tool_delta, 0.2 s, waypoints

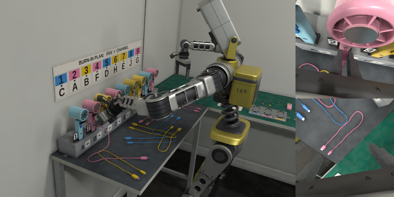R 267 582 1835, 0 100 0, -46 0 89, 110. L -213 681 1261, -59 75 30, 46 0 89, 11. Base. Camera 808, 2 39 92, 100 -6 0

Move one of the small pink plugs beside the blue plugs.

R500500500 L497500498500500500489 B500500500
